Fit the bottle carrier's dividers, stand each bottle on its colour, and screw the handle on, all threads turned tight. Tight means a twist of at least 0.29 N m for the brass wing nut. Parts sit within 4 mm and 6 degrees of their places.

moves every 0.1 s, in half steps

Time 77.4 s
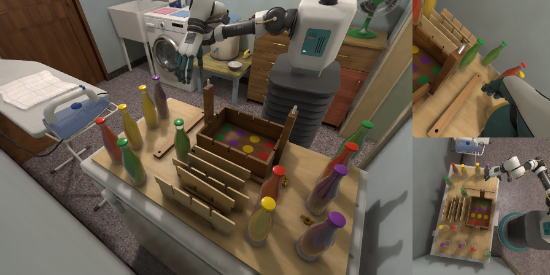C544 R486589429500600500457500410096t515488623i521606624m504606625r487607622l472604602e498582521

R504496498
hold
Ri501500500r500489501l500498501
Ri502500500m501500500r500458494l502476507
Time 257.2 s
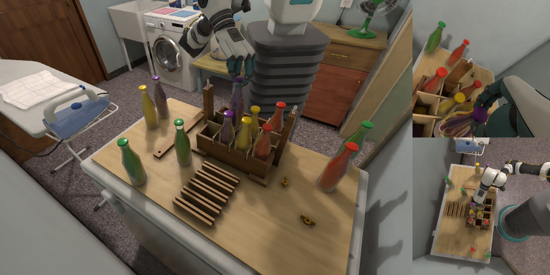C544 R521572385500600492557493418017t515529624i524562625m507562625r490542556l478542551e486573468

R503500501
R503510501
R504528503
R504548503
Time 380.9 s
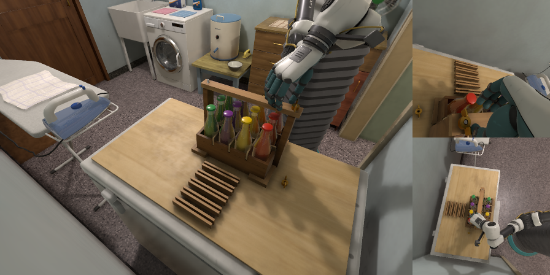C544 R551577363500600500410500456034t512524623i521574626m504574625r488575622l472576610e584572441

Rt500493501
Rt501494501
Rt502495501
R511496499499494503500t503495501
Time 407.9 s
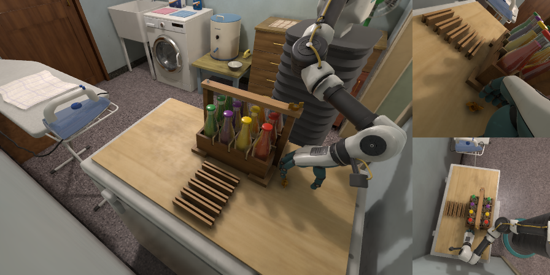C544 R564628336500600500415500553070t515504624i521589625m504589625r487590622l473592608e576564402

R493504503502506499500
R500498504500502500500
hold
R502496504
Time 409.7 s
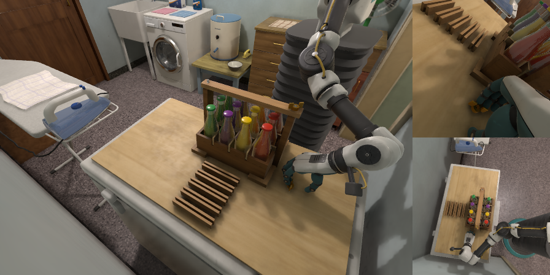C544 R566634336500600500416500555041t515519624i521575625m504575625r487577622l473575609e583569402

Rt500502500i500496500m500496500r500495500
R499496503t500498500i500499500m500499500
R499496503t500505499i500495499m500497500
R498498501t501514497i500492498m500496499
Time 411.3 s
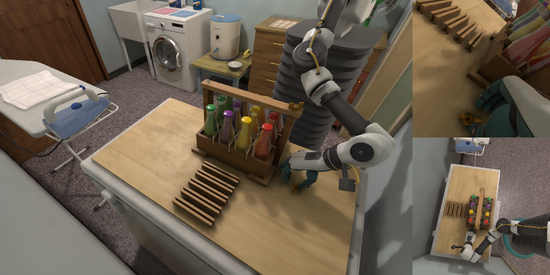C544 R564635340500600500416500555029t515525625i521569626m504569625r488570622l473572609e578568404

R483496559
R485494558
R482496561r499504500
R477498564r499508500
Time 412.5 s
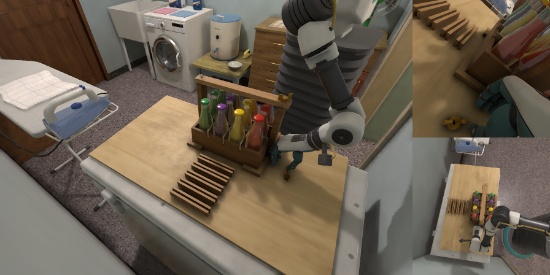C544 R560635356499600501416499554030t515525625i521569626m504571625r488567621l473572609e562530399

R494496511r496519500
R504494503m499497500r497519500
R516490492496498497500
R523480483
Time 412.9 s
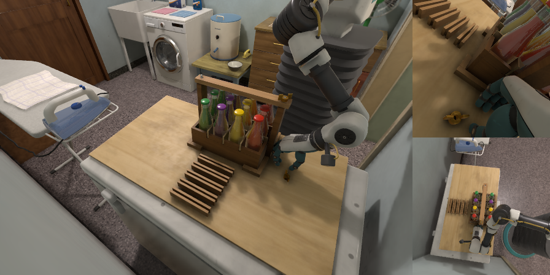C544 R562634355500600501416500554028t515525625i521569626m503568625r485583622l473572609e559538403

R522466467496494497500m501500500r499508499
R512468459497490499500m501501500r502493500
R495480461498482501500r503489500
R485490472500482500500r502488500
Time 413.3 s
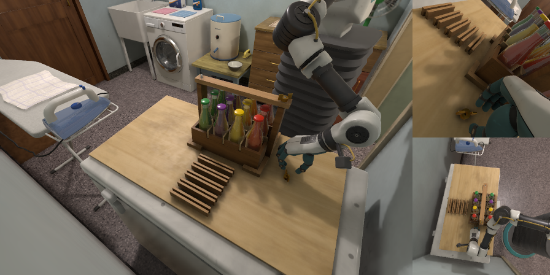C544 R563630348500600500412501547029t515525625i521569626m504569625r487578622l473572609e561543404

R484494481500484500500r501490500
R489496492500490500500r501493500
hold
hold
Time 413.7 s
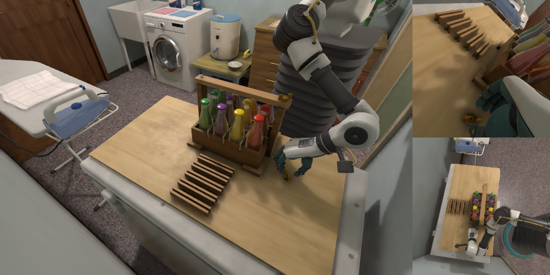C544 R561630346501600500409501541029t515525625i521569626m504569626r488570621l473572609e561545404

hold
hold
hold
R503494501
hold
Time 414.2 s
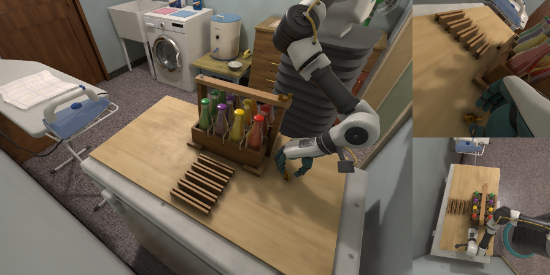C544 R561630345501600500409501541029t515525625i521569626m504569626r488569621l473572609e561545404

hold
R501494502
hold
hold
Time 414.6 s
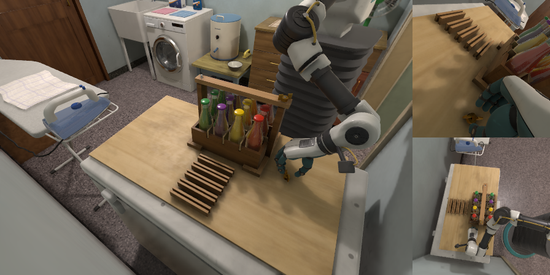C544 R561630345501600500409501541029t515525625i521569626m504569626r488569621l473572609e561546404

R500498504498496501500
R500502504498492501500
R502504504500488500500
R502506504500486500500
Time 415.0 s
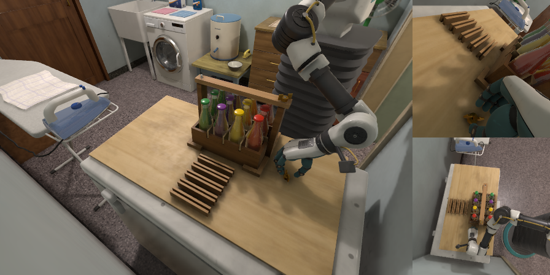C544 R561631345501600500407501536029t515525625i521569626m504569626r488569621l473572609e561545405

R502512504500484500500
R501516502498484501500
R501516502500488500500
R501514502500490500500t500505500i500494500m500494500r500495500l500495500
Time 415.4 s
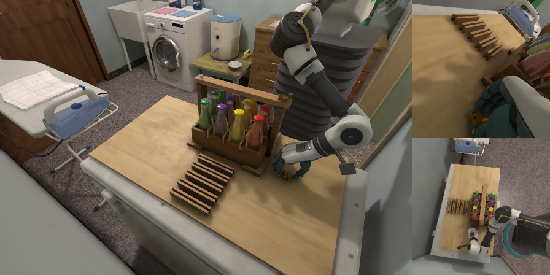C544 R561635345501600500404501526029t515525625i521568626m504569626r488569621l473572609e560550408

R502510504
R502504504498498501500t500505500i500494500l500495500
Rt500505500i500494500m500494500r500495500l500495500
Rt500505500i500494500m500494500r500495500l500495500
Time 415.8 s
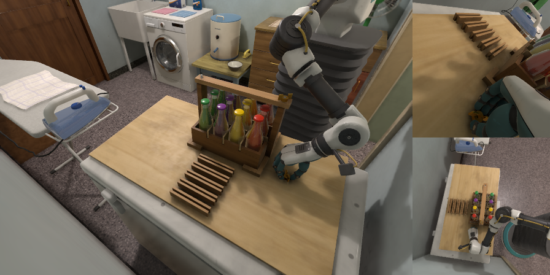C544 R561636345500600499403500525015t515531625i521562626m504561626r488563622l472565609e560552409

Rt500505500i500493500m500494500l500495500
Rt500500499i500493499m500499499r500495500l500495500
Rt500504499i500497499m500498499r500492500l500492500
Rt500510497i500496498m500497498
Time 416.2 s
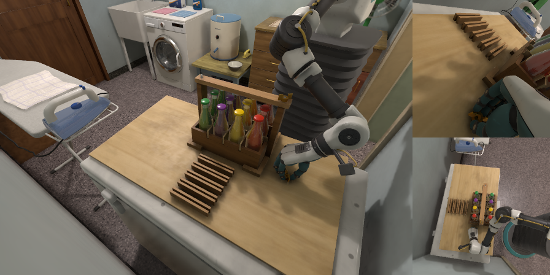C544 R561636345500600499403500525013t515531625i521558626m504559625r488555622l472557609e560552409

Rt501516496i499494498m501496499
Rt502517494i499493497m501495498
Rt501516495i499492497
Rm500494498
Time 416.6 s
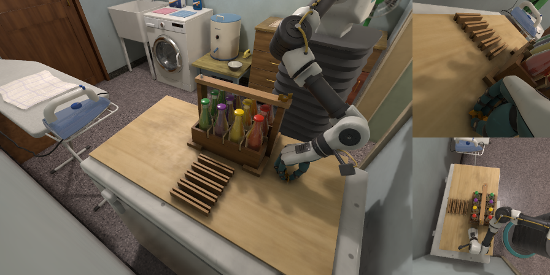C544 R561636345500600499403500525010t516534624i521558626m504559626r488553622l472555609e560552409

Rt500514496r500498500
R502494504500502500500
R502486504500506500500
R503472501500512500500
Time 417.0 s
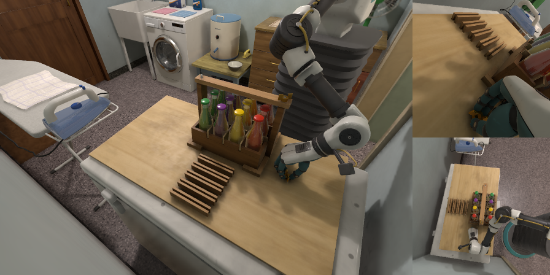C544 R561635345500600499404501527010t516533624i521558626m504559626r488553622l472555609e560551408

R504458498500518500500
R504454485503516501500
R504458467506504504500
R508468456509494505500
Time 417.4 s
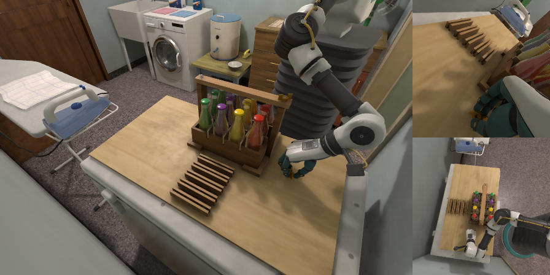C544 R561628341499600502406499534010t516533624i521558626m504559626r488553622l472555609e563550405

R512466446509486505500
R514456431506476504500
R515442424502472504500
R511430429494472501500
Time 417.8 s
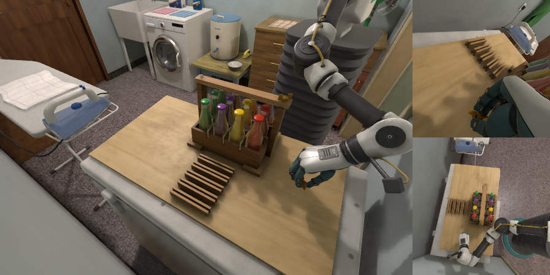C544 R564619326497600505402496519010t516533624i521558626m504559626r488553622l472555609e576562401

R509422434490474498500
R504412438489476496500t499512496i500493498m501495498r500499499
R506414446491478495500t499510497i500494498
R507420459496478495500
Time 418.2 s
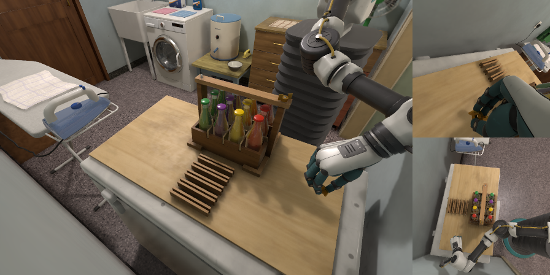C544 R565602313500600499400500502010t515533624i522558626m504559626r487552622l472555609e579557396

R510436473499482498500
R507454486500488500500
R505472496502494499500
hold
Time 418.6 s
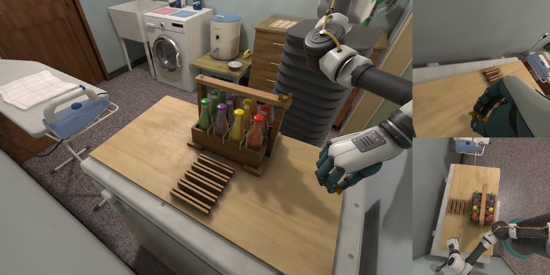C544 R566594310501600500400501494010t515533624i522558626m504559626r487552622l472555609e580554393

R502494504t499511497i499494498
R502496504498500501500t499512497
Rt500512496
hold
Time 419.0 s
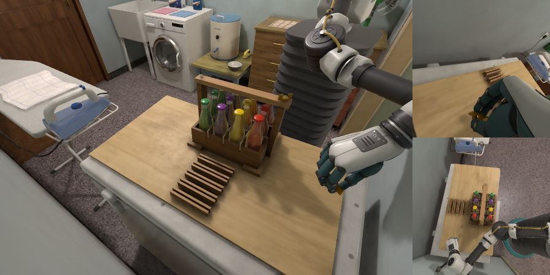C544 R566594310500600499400500494011t515533625i521558626m504559626r487552622l472555609e580554393

Rt500513496i500493498
hold
R501498506
Rm500494497
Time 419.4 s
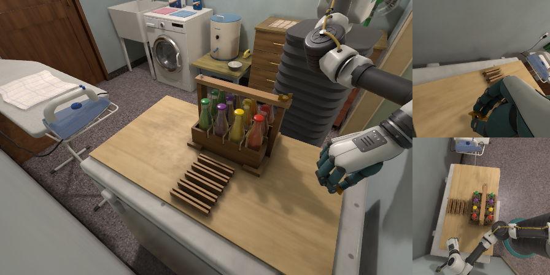C544 R566595310500600499400500494010t515533624i522558626m504559626r487552622l472555609e580554393

R501496506
Rt501514495
Rt501514496r500499499
hold
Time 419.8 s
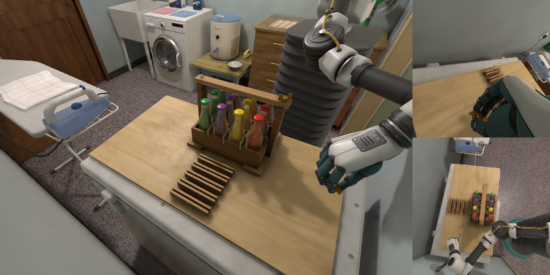C544 R566594310500600499400500494010t515533624i522558626m504559626r487552621l472555609e580554393

Ri499492497
B500500495
B499500487
B499500477
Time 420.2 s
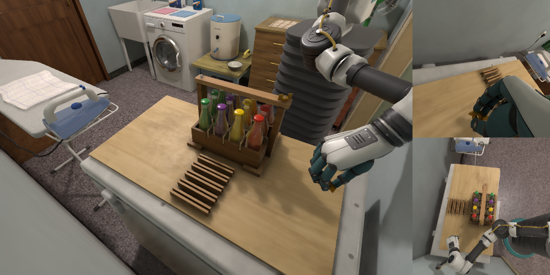C544 R563594311500600499400500496010t515533624i522557626m504559626r487552621l472555609e578554395

B499499468
B498499459
B498499451
B498499443
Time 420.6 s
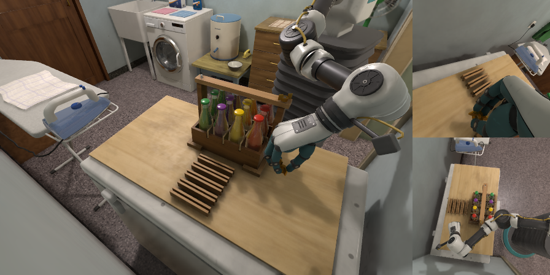C544 R538595325500600499400500510010t515533624i522557626m504559626r487552621l472555609e566554404

B497498436
B497498431
B497499426
B497499423
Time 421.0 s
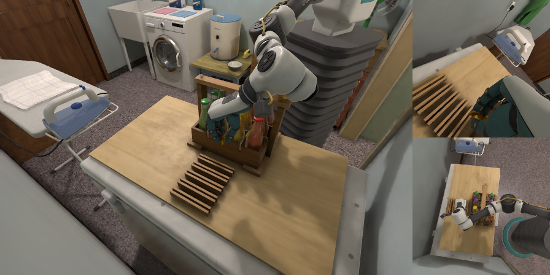C544 R503595353500600499405501531010t515533624i522557626m504559626r487552621l472555609e548554423

B496499420
B496498419
B496498417
B497498419
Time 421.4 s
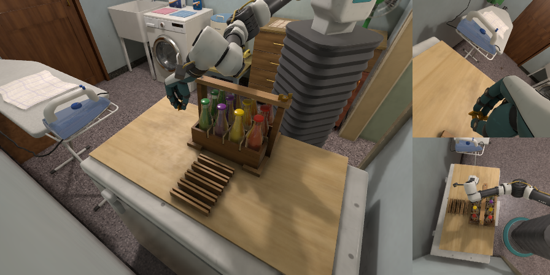C544 R472594393500600499415501553010t515533624i522557626m504559626r487552621l472555609e532554449

B497499420
B497499425
B497499428
B497499434
